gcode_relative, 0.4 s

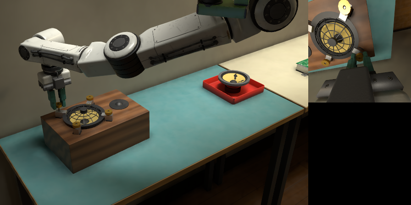R 964 -15 973, 0 0 -100, 63 78 0, 23. Base. Camera 330 966 1650, 25 -82 -51, -96 -29 0

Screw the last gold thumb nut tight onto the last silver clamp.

G91 G1 X0.0 Y-0.2 Z-8.9 A0.0 B0.0 C0.0 S13.2
